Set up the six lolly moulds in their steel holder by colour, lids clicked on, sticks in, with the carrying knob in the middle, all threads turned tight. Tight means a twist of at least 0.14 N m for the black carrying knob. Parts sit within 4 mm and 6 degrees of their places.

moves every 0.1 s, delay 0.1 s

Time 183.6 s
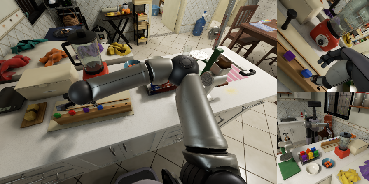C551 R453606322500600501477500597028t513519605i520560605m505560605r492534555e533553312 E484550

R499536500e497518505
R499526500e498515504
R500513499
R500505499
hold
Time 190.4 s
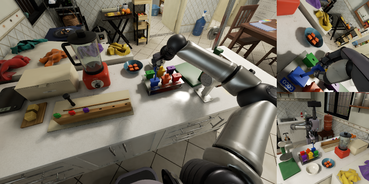C551 R525596368500600500468500595007t513530604i520550605m505550605r492536547e586565295 E484550

hold
hold
R500510499501501502500
R502522498502501503500
R502531498502501503500
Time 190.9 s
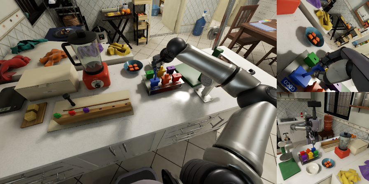C551 R525599368499600500469499595007t513530604i520550605m505550605r492536547e587565295 E484550

R501533498
R499527499
R498519499
R499510499
hold
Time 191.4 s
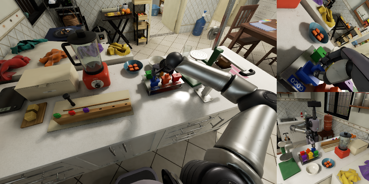C551 R526611368497600502469498595007t513530604i520550605m505550605r492536547e589569293 E484550

hold
hold
hold
R499498500t501509497i499495498m500496498
R499496500t500501500i500499500m500499500
R499494500t500498500i500502500m500502500
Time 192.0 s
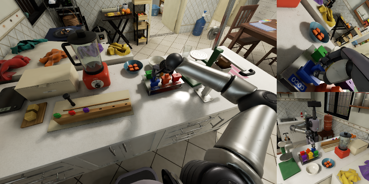C551 R526612368497600502469498595007t513530604i520550605m505550605r492536547e589569293 E484550

R498489499t500497500i500503500m500503500e500501500
R497472498t500497500i500504500m500504500e499498501
R493454495t500492500i500508500m500508500r500499502
R482445490m500506500r500499504
R469450482500501499500t500494500m500505500r500498505
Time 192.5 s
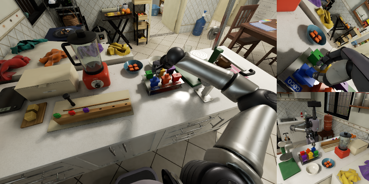C551 R525603368497600502469497595016t513525605i520554605m505555605r492535548e588568293 E484550

R456468475r500499505
R448486471500502499500r500500504
R444501469t500499500r500500503
R442506468500502500500e472492519
R442509467499502500500e466494521
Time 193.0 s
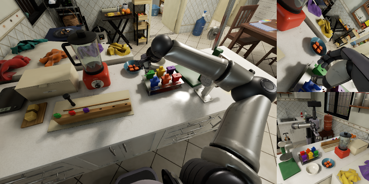C551 R504591356498600502471498596027t512520604i520559605m505560605r492534555e578560301 E484550

R442510467
R442509467499501499500
R442509467500501499500
R442509467e449492516
R442510468500502500500e446495514
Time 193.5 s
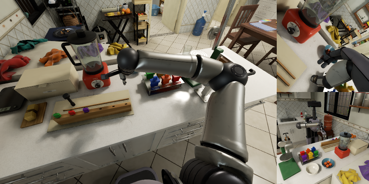C551 R478595342499600501474499596027t512519604i520559605m505560605r492534555e558555310 E484550

R442509467e443497511
R442509467499502500500e441496506
R442510467e439498502
R443511468500501499500e438500497
R445516469500501499500e440504494
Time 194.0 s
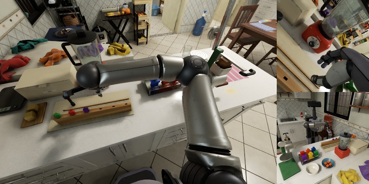C551 R455599329499600500476500597028t512519604i520559605m505560605r492534555e537554312 E484550

R451521471e445507491
R467516480500501500500e464507493
hold
R497501498
hold
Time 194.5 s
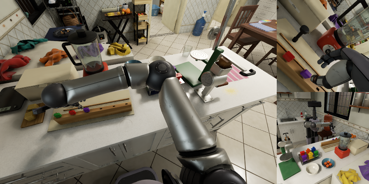C551 R437606319501600500478500597028t512519604i520559605m505560605r492534555e517556310 E484550

hold
hold
hold
R500518498
R501534498
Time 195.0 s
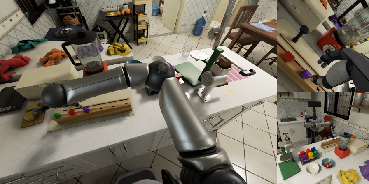C551 R437606319500600500478500597028t512519604i520559605m505560605r492534555e517556310 E484550

R501537498e499518504
R500526499500500501500
R500514499
hold
hold
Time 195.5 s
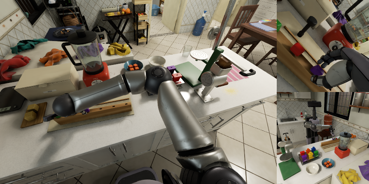C551 R437618318500600500478500597028t512519604i520559605m505560605r492534555e516562311 E484550

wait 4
R501499499
hold
hold
hold
Rt500504500i500495500m500496500
Rt500505500
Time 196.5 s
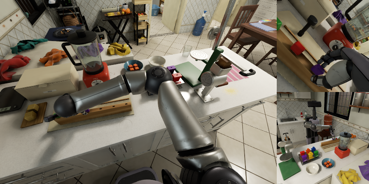C551 R437618318499600500478500597027t512519604i520559605m505560605r492534555e516562311 E484550

Rt500505500i500494500m500496500
Rt500505500i500494500m500496500
Rt500504500i500494500m500496500
Rt500504500i500494500m500496500
Rt500504500i500494500m500496500
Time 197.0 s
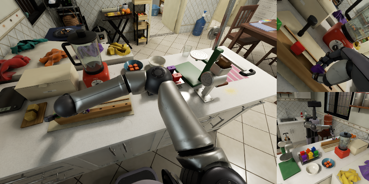C551 R437618318499600500478500597014t513526605i520551606m505554605r492534555e516562311 E484550

Rt500505500i500497500m500496500
Rt500500499i500499499m500495500
Rt500504499i499495499m500499500
Rt501511496i498492497m500497498r500500499
Rt502518494i498489496m500494496r500500497
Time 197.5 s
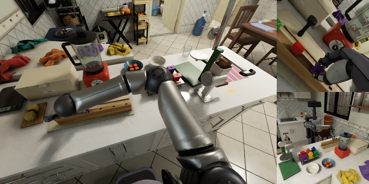C551 R437618318499600500478500597010t512527605i520549606m505550606r492534555e516562311 E484550

R500496499t502520493i498488496m500492496
R500476499i498489496
R500453499r500500498e504479496
R500438499t503518493r500500498e505473494
R501434500r500500498e505472493
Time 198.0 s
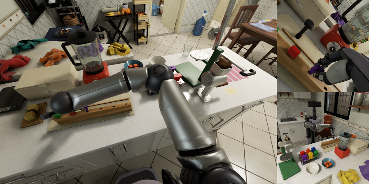C551 R437608318499600500478500597007t512529604i521547606m506550605r492534552e517556310 E484550

R504434502e506472492
R510437506r500500498e511476494
R523451514500499500500
R536467523
R547483531t504518493r500501499
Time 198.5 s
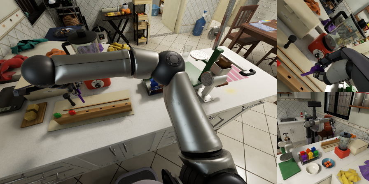C551 R442582322499600500477500597007t512529604i521547606m506550605r492534549e526546309 E484550

R552493535e552506507
R554499536500499499500e553511506
R554501536e552513503
R554501536500499499500r500501499e551513499
R554500535e548512495
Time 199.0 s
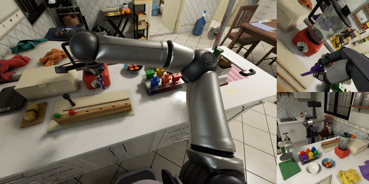C551 R463579336500600500476500597007t512529604i521547606m506550605r492535548e544549310 E484550

R554500535500499500500e545513493
R554500535e542513491
R554500536e538513490
R553500536e533512489
R553500536501499499500e530511488
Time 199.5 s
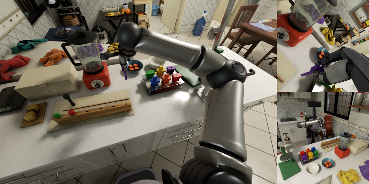C551 R488580353499600500475500597007t512529604i521547606m506550605r492536547e564555307 E484550

R553500535e527511488
R553500535e523511489
R553500535500499500500
R554500535
R554499536
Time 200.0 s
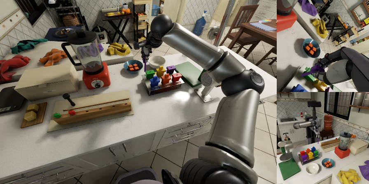C551 R512580369500600500473500596007t512529604i521547606m506550605r492536547e575559303 E484550

R554499536
R553499536501499500500
R553500535e496504505
R553500535e490504509
R553500535500499499500
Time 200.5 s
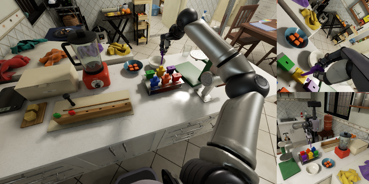C551 R537580386499600500472500596007t512529604i521547606m506550605r492536547e577561301 E484550

R550500534t505518493i497489495r499501500
R534500522
R516499510
hold
R500498499501500500500
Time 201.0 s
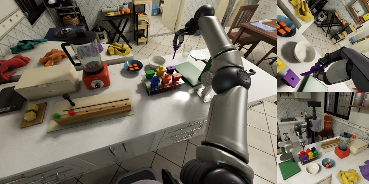C551 R556581398500600499471501596007t513529604i521548606m506549605r491536547e569560306 E484550

hold
hold
hold
hold
R498498498
R498498497
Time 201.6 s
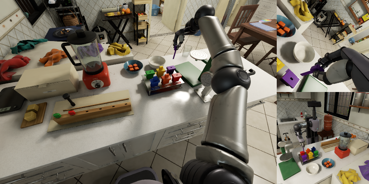C551 R556581399500600500471500596007t514529604i521548606m506549605r491536547e569560306 E484550

hold
hold
hold
R500507498500505500500
R501516496500509500500
R501529496500508500500
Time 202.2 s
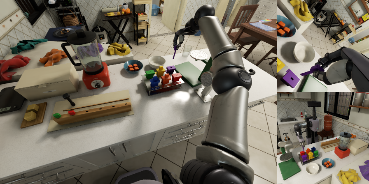C551 R556581398500600500472500596007t514529604i521548606m506549605r491536547e570560306 E484550

R501535497
R500532498
R499522499
R498514499
R499509499
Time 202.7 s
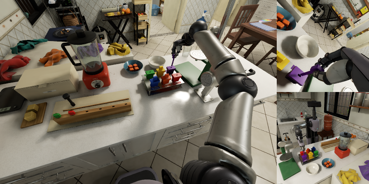C551 R556594398500600500479500598007t514529604i521548606m506549605r491536547e576565303 E484550

hold
hold
hold
hold
R499510499e502508499
R500521499500501500500
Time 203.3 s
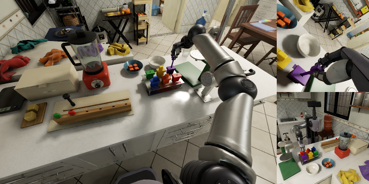C551 R556597398500600500479500598007t514529604i521548606m506549605r491536547e576566303 E484550

R500531499
R500532499
R499527498
R499519498
R499509498
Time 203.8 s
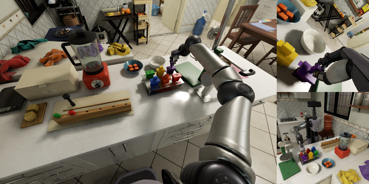C551 R557609398500600500480500598007t514529604i521548606m506549605r491536547e578571302 E484550

R499503499
hold
R499499499t502518493
hold
Rt502514495i497491497m499494497
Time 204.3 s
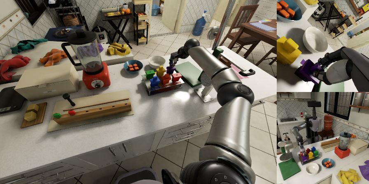C551 R557612398500600500480500598007t514529604i521548606m506549605r491536547e578572302 E484550

R499497499t501505499i499497499m500498499
R499495499t501499500i500501500m500501500
R499494499t501498500i501502500m500502500
R499490499t501497500i500503500m500503500
R498472498t500496500i500504500m500504500
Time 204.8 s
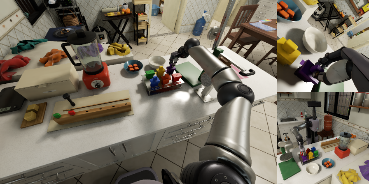C551 R556611398499600500480500598010t513527605i521549606m506551605r491536547e578572302 E484550

R494452496t500491500i499511499m500508500r500499503e496486501
R486441490t499493500i499509499r501498505
R476443484r501498506
R464454477t499499500m499502500r500498505
R454468471
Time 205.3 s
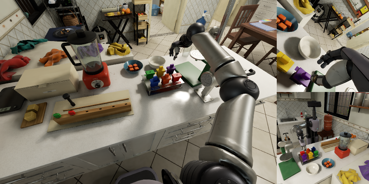C551 R552592395499600500480500598027t513519605i520559605m506559605r492535552e577565302 E484550

R448483467r500500502e504495496
R445494465e503498497
R444502465499499500500e500501500
R444507465
R444509465
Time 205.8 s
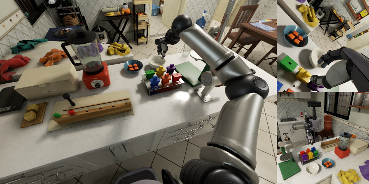C551 R530584381500600500480500598028t512519605i520560605m505560605r492534555e578562301 E484550

R444510465
R444510465e485497509
R443510465e480499512
R444510465e477499513
R444510465e472497514
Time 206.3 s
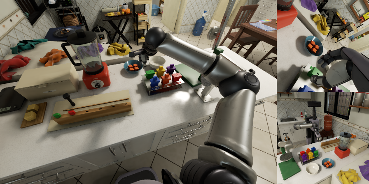C551 R505589366500600500479500598028t512519605i520560605m505560605r492534555e573561304 E484550

R444510465500499500500e470495513
R444510465e466494513
R444510465e461496513
R444510465e458497512
R444510465e454497510
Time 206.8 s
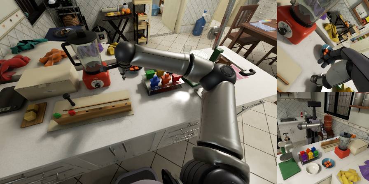C551 R480594351500600500479500598028t512519605i520560605m505560605r492534555e559559311 E484550

R444509465e451496507
R444510465e448497504
R444510465e447499501
R444510465e445499497
R444510465500499500500e444500493
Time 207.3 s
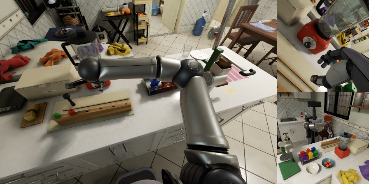C551 R455598335500600499479501598028t512519605i520560605m505560605r492534555e536558313 E484550

R444510465e444503489
R444510465e444505485
R445510465e445507481
R448509467e448505477
R464507476e464504482
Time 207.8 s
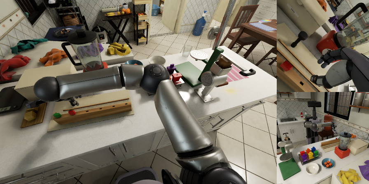C551 R430603320500600499478501598028t512519605i520560605m505560605r492534555e511559308 E484550

Re483502491
hold
hold
hold
hold
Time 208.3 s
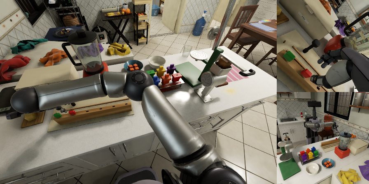C551 R421605314500600499478501598028t512519605i520560605m505560605r492534555e501560304 E484550

hold
hold
R501500500
hold
hold
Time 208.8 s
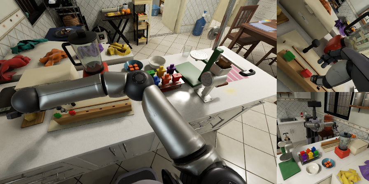C551 R421606314500600499478501598028t512519605i520560605m505560605r492534555e502560304 E484550

hold
R500517500501500500500
R500534500
R500537500e499520503
R500527500e499515502
R500514500
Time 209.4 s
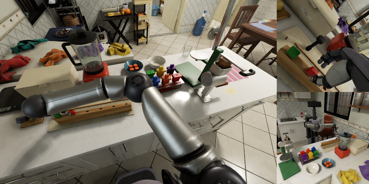C551 R421615315500600500478500598028t512519605i520560605m505560605r492534555e501564304 E484550

R500505499
hold
hold
hold
Rt500506500i500496500m500496500
hold
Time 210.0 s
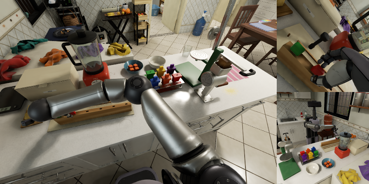C551 R421618315500600500478500598027t512520605i520559605m505559605r492534555e501566305 E484550

Rt500506500i500496500m500496500
Rt500505500i500496500m500496500
Rt500505500i500496500m500496500
Rt500505500i500496500m500496500
Rt500505500i500496500m500496500
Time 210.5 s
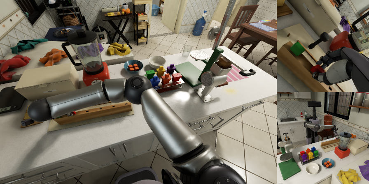C551 R421618315500600500478500598013t513528605i520554605m505553605r492534555e501566305 E484550

Rt500505499i500496500m500496500
Rt500500499i500495500m501500500
Rt501507497i499498499m500498498
Rt501515495i498495498m500495497r500500498
Rt502521492i498494497m499492496
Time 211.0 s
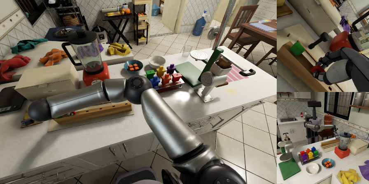C551 R421618315500600500478500598008t513530604i520551605m505551605r492534555e501566305 E484550

R500487499t502519493i499492497r500500498
R500465499t502517494m499491497r500500498
R501445500i499491497r500500498e504475497
R501435499r500500498e504473495
R504433500e505472494
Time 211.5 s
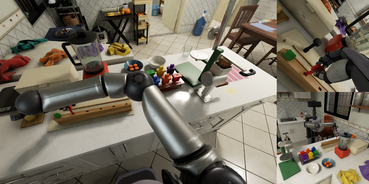C551 R421605315500600500478500598007t513531604i520551605m505551605r492534552e502561304 E484550

R507434502t502517493i498492497r500500498e508472494
R518443507500499500500
R533458514
R547475521r500501498e545490517
R556488526e555500521
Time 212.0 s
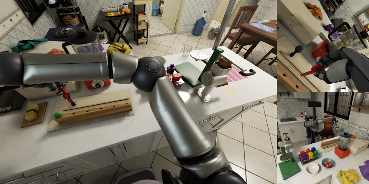C551 R429580319500600500477500597007t513532604i520551605m505551605r492534550e508549304 E484550

R559495527e558504519
R560498527e560506515
R560499527500499500500r500501499e560507510
R560499527e559509506
R560499527e558510501
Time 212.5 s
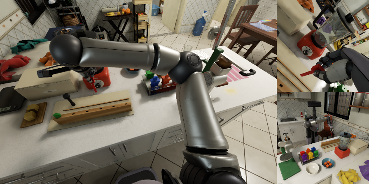C551 R455578331499600500476499597007t513532604i520551605m505551605r492536548e533550311 E484550

R559499526e556510497
R559499526500499499500e553511493
R559498527e551512490
R559499527e548513487
R559499527e545512484
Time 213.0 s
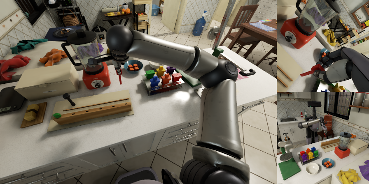C551 R483578344499600500475500597007t513532604i520551605m505551605r492536547e559555310 E484550

R559499526e542512482
R559498527e538511481
R558498527e534512481
R558498527500499499500
R559498527
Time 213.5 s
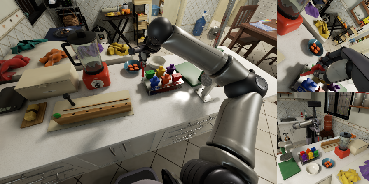C551 R510578356500600500475500597007t513532604i520551605m505551605r492536547e577561302 E484550

R559498527
R559498527
R559499527501500500500t501516494m500491496
R559499527e512508489
R559498527501499500500e507507494
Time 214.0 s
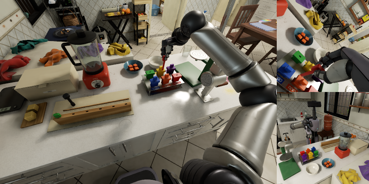C551 R537577369500600500474500597007t513532604i520551605m505551605r492536547e587563294 E484550

R557502526
R554509524
R541512518
R523509510
hold
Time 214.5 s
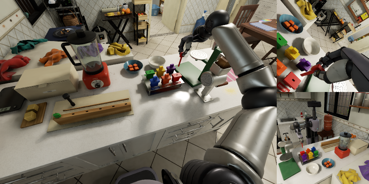C551 R560580380500600500473499596007t512531604i520551605m505551605r492536547e589566292 E484550

hold
hold
R499498499
R499504498
R499515497500499500500
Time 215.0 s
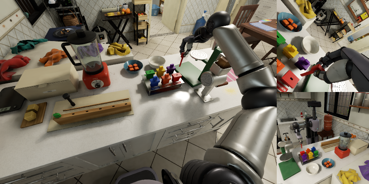C551 R561581380500600501473499596007t512531604i520551605m505551605r492536547e589566292 E484550

R499525496
R500530496500499500500
R499528497500499500500
R499522498
R498516498
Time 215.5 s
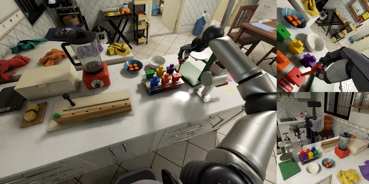C551 R561592379500600501472499596007t512531604i520551605m505551605r492536547e592569289 E484550

R499511499
R499507499
hold
hold
hold
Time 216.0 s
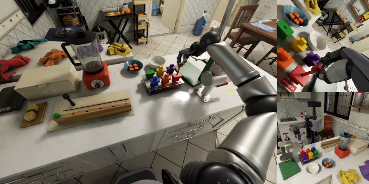C551 R561596379500600501471499596007t512531604i520551605m505551605r492536547e593570288 E484550

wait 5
R499509498502500500500
R499521497503500501500
R500531496
R500533497
R499527499
R498519499
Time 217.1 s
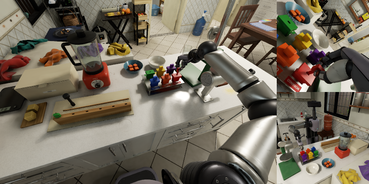C551 R561607378499600503471497596007t512531604i520551605m505551605r492536547e595573286 E484550

R499510499
R499504499
hold
hold
R499497499t500512496i499494498m500493496
